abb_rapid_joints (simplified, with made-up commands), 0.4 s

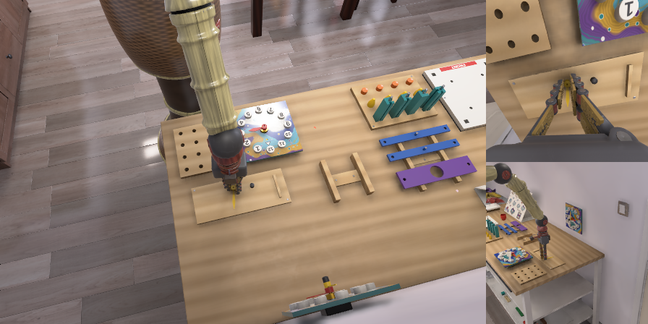R joints 50 53 34 64 0 29 15, 447 -498 22, 0 0 -100, 91 40 0, 13. Torso joints 415. Base. Camera 617 -806 884, -18 41 -89, 94 34 -3
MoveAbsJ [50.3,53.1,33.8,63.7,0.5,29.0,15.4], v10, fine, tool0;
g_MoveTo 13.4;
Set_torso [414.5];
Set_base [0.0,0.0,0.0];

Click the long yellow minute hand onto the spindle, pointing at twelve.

MoveAbsJ [50.2,51.0,34.0,65.1,0.5,29.6,15.5], v30, fine, tool0;
g_MoveTo 7.3;
Set_base [-0.1,-0.2,0.0];
